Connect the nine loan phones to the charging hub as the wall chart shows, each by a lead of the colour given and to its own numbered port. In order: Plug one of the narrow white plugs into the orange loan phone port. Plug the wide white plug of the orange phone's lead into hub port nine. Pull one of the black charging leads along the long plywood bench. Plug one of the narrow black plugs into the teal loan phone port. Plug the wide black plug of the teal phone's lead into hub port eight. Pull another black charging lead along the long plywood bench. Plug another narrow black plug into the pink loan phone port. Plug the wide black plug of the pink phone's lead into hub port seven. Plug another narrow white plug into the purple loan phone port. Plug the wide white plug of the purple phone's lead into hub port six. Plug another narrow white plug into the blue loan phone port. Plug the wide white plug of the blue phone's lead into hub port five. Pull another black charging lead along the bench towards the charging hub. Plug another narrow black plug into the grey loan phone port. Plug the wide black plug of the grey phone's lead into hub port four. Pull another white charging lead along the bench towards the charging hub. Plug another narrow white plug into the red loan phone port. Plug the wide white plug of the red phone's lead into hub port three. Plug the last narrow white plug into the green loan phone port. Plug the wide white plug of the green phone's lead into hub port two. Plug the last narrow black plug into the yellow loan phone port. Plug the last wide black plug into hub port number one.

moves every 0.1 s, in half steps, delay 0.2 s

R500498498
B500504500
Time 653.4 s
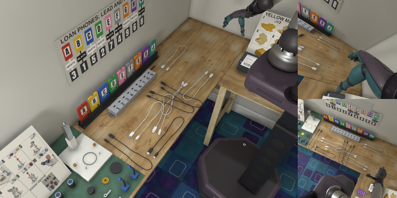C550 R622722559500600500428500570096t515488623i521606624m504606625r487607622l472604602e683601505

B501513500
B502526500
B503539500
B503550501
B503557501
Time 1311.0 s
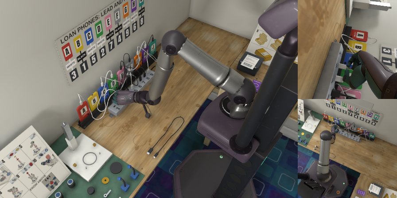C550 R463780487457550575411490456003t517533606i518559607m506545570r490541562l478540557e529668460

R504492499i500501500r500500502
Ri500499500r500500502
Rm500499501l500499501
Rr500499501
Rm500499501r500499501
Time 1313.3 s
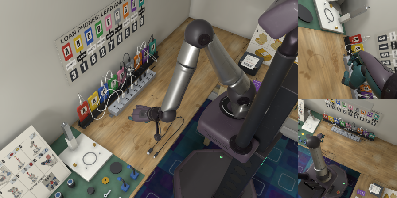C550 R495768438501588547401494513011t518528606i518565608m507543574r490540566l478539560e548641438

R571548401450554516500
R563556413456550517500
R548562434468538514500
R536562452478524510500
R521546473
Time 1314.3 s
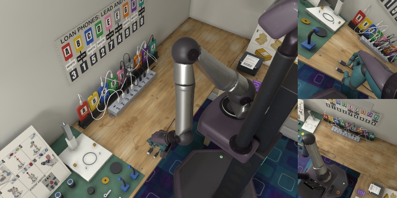C550 R514785408500600500420500560011t518528606i518565608m507543574r490540566l478539560e536652429

R505502493495500495500t499490501i499512500
R509508484492500489500t497484508i497521512
R512510477489502484500t496481513i498517512
R514512475489502484500t497487511
R511512482i500503503
R508512490495500493500t501498501i500502501
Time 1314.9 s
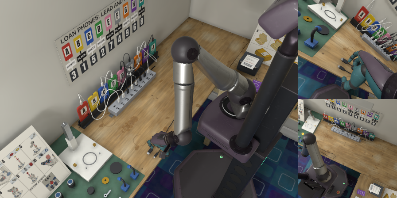C550 R515786406506600496421507561038t514511617i515585619m506543574r490540566l478539560e536652430

R506510497t501499501
R502506500
hold
hold
hold
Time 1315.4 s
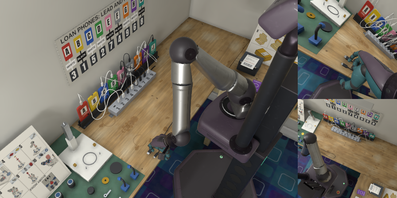C550 R517788404510599493422513561044t515506621i515587621m506543574r490540566l478539560e535654431

R502506500
R502514500
R502518500
R502518500
R500514500
R498510502
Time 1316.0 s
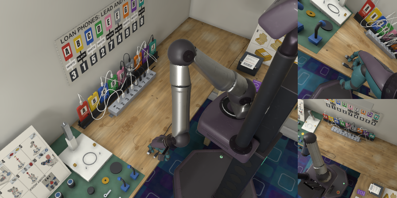C550 R516790404510599493422513561044t515506621i515587621m506543574r490540566l478539560e533656430

R495506505
R492502510
R487500515
R479500518
R474500521i500503500
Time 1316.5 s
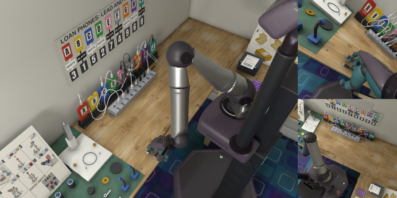C550 R515792404510599493422512561043t515506621i515585621m506543574r490540566l478539560e532657430

R472500524
R472500524
R474498523i500503501
R483494516
R491488508
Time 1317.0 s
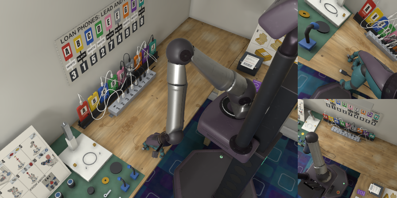C550 R510792409510599493422512561043t515506621i515586621m506543574r490540566l478539560e532657433

R500480500
R504472499i500499500
hold
R504486499i500499499
hold
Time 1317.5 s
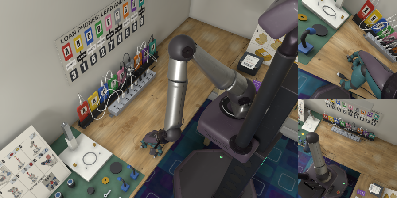C550 R508789410510599493422512561044t515506621i515588622m506543574r490540566l478539560e534655435

hold
R502498500
hold
R508496498503500504500t501507493i501488487
R520492496506500509500t501512486
R531490492509500515500t501511487i501490489
R537488489511500516500t501508492i501492497
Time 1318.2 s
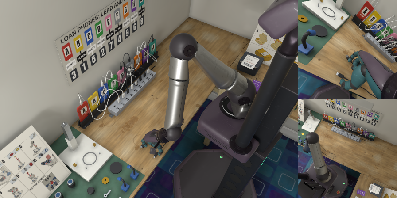C550 R508788410510599493422512561040t515508619i515584618m506543574r490540566l478539560e535653435

R531490490511500514500t501508498i501495500
R521492494t501509499i500495500
Rt501507500i501495500
Rt500497499i501498499l501500499
Rt500499500i500498500l501500500
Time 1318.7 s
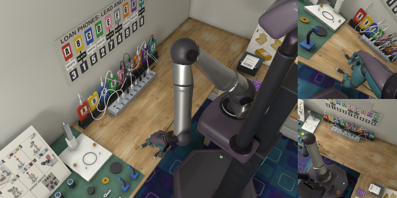C550 R514786408501600500421501561017t517524607i517570608m506543574r490540566l478539560e535653429

Rt500501500
hold
Rt500501500i500498500
R500502500t500501500i500499500
R500518500t500503499i500497499l500500499
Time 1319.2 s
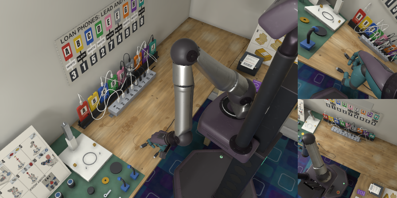C550 R514786408500600500421500561012t517527606i517566608m506543574r490540566l479539560e535653428

R500534500500502502500t500501500i500501500l499500500
R502542500i500501500l500500501
R502540500l500500501
R502536500l501500500
R502530502
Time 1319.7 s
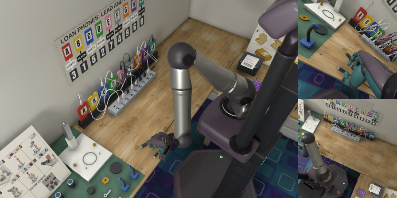C550 R514790408500600500421500562010t517528606i518566607m506543574r490540566l478539560e532657427

R502524502
R502520502
hold
hold
hold
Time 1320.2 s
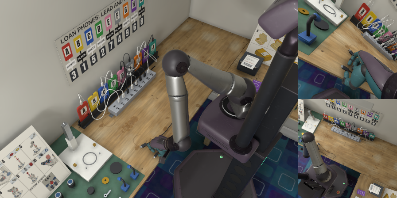C550 R514796408500600500422500562011t517528606i518566607m506543574r490540566l479539560e528663425

Rt501500500i500500501
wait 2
Rt500505500i500496501
hold
Ri500495500
Ri500495500
Rt500501500
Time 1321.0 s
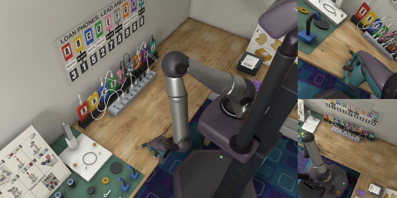C550 R513797408499600500422499562005t517532606i518562607m507543574r490540566l479539560e528664425

Rt500498500i500496500
Rt500496500i500496500
Ri500496500
Ri500496500
Ri500496501
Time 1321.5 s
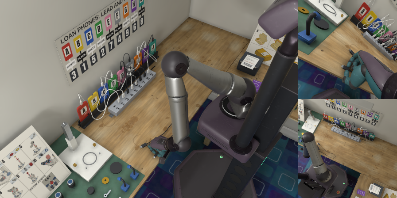C550 R513797408499600500422499562004t517531606i519557607m507543574r490540566l479539560e528664425

hold
Rt500501500i500500499
Rt501505498i501498498m500500499r500500499l500500498
Rt501508497i501495497m500500497r500500497l500500497
R504498499i501494497
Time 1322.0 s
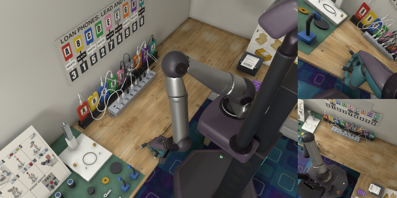C550 R513797408499600500422499562004t517530606i519555607m507543574r490540566l479539560e528664425

R502494500m500500497r500500497l501500497
R502486500m500500497r500500497
R502476500i502492496m500500497l501501498
R502466502m500500497r500500497l500500498
R502460502
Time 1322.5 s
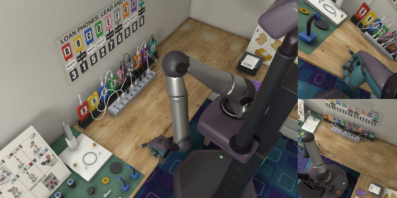C550 R514796408500600500422500562001t519533607i519556608m507543569r490540561l479539555e528663425

R502462502t499504497m500500497r500501497l500500498
R502474500
hold
Ri500492495m500501498r499501499l500501499
hold
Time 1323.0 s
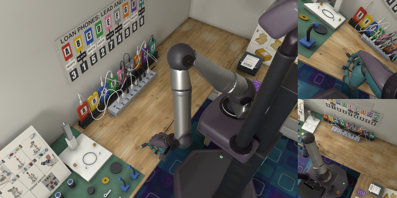C550 R514789408500600500422500562001t518533606i520556608m507543565r490541558l479540553e532657427

hold
Rm500501499r500501499l500501499
hold
R495486505504496499500t501508494i503487491r500501500
R482464514513486495500t501514491i504483487r500501500
R464442527525472493500i504482487
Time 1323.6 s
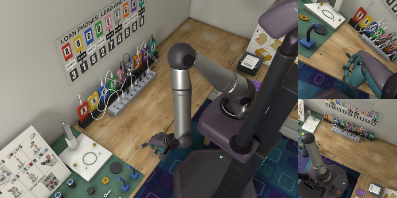C550 R514789408500600500422500562002t518533607i519556608m507545563r490542556l478541551e533657427

R445430543537458493500t501517490i505480487r500501499
R429428556546448493500
R417430565550444495500
R411432568552442496500
R408436571553442498500
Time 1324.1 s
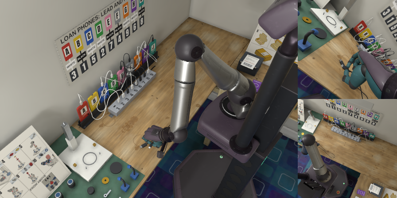C550 R506779415502598518411493544002t519533607i519555609m507545563r490543556l478541551e540648429

R406440573553442500500
R406442575551444502500
R404446575551444502500
R404446575552444504500
R405450577552444504500
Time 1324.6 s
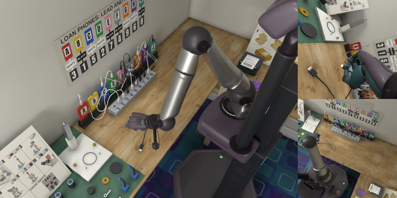C550 R486766430490586551401487501002t519533607i519555609m507545563r490543556l478541551e545643432

R403452578550444505500
R403456578552444504500t500518488i505480485
R403460578552442504500
R403464580554442506500
R403468580554440508500e478528567
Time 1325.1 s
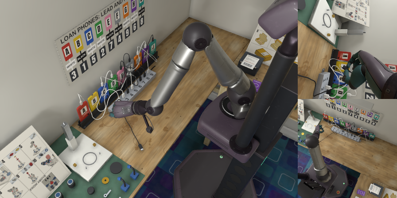C550 R465755447464563569409492459002t519533607i519555609m507545563r490543556l478541551e546643437

R405476577552442508500e474536576
R407482577551442511500
R412494572544450508500
R423506564536462505500
R436518551525476501500
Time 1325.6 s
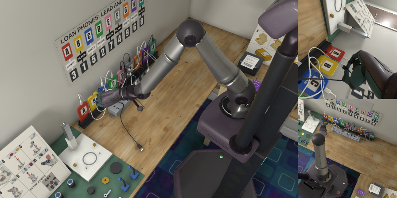C550 R443748462434534566433511427002t519533607i519555609m507545563r490543556l478541551e541648449

R452526538514486499500
R470524526
R486516513502498500500
hold
hold
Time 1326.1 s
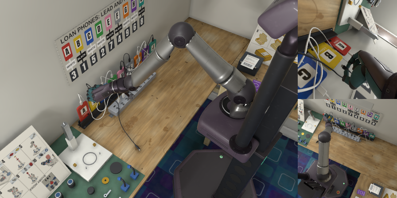C550 R430751472422522558447524419002t519533607i519555609m507545563r490543556l478541551e536658458

hold
hold
hold
Rt499518489
hold
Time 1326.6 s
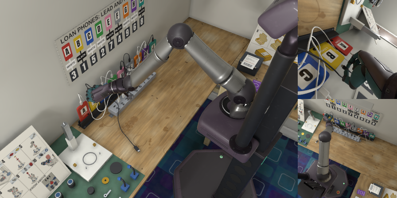C550 R429752473422522558447524419002t519533607i519555609m507545563r490543556l478541551e535659459

R504496499
R517488493495502495500
R535480481489506486500
R563484466479510476500
R585498453469514465500
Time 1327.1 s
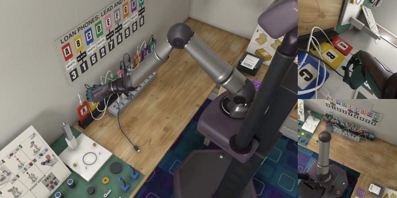C550 R429752473422523558447524419001t517533607i518555609m507545563r490543556l478541551e535658459

R602516448460518459500
R610530446455518456500
R611542444453518454500
R611548444453516454500
R609552444455514456500
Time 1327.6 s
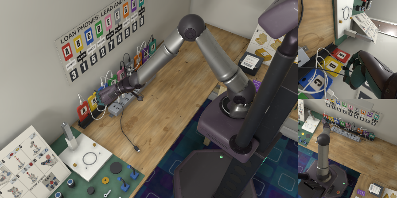C550 R446753464436552557444519420001t516533607i518555609m507545563r490543556l478541551e545647457

R609556444455514458500
R608560445456512460500
R606562447454512460500
R604566447454510460500
R600568450454508460500
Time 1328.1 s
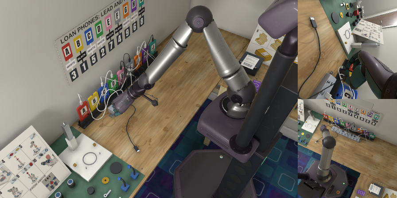C550 R469766452462583541440511421001t516533607i518555609m507545563r490543556l478541551e552646468

R596572451456506464500
R589572454459506465500
R576570461464506470500
R561566470469504475500t502517489i505479483
R545560479479502484500
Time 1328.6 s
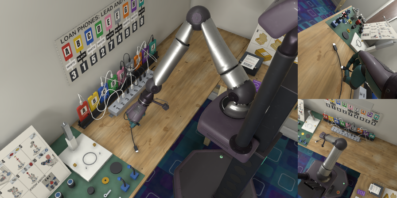C550 R490781441489598514437504422001t516533607i518555609m507545563r490543556l478541551e555660489

R530552486
R517542493
R509532496
R504520499
R502510500
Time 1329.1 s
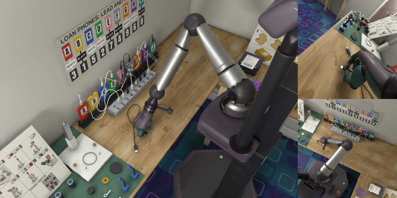C550 R499793436500600499436500423001t517533607i519555609m507545563r490543556l478541551e555674499

hold
hold
hold
Rt501511494i503487491
Rt500502499i500497499
Rt500498500i500502500
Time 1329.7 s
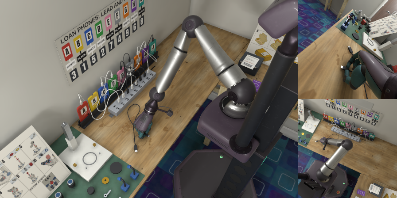C550 R499796436500600499436500423001t517533607i519555609m507545563r490543556l478541551e554676500

Rt500496500i500504500
Rt500492500i499511499m500499502r500499501l500499501
Rt500489500i499514498m500499505r500499502l501498503
Rt500493501i499509499m500498507r500498506l501498505
Rt501500499m500499507r500499504l500499503
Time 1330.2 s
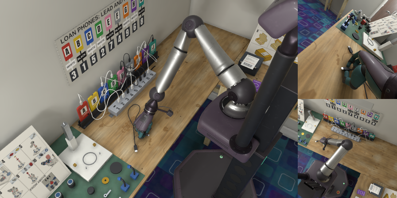C550 R499796436500600499436500423008t516529607i518560609m507545563r490543556l478541551e554676500

Ri500499500m500500506l500500502
Rr500498503l500500502
hold
Rm500500501r500499503
Rr500500502l501500502
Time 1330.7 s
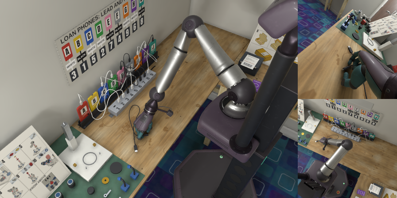C550 R499796436500600499436500423016t517525606i517569608m507543573r490540562l478539556e554676500

hold
Rr500501501
R502480500r500501501l500500501
R502456500
R502434500
R502426500
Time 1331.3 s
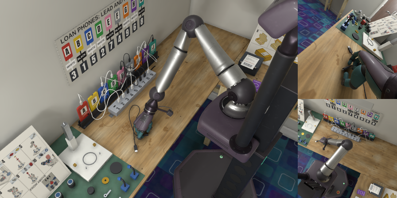C550 R499795436500600499436500423015t517525606i517568608m507543574r490540566l479539559e554676500

R502442500
R502466500
hold
hold
hold
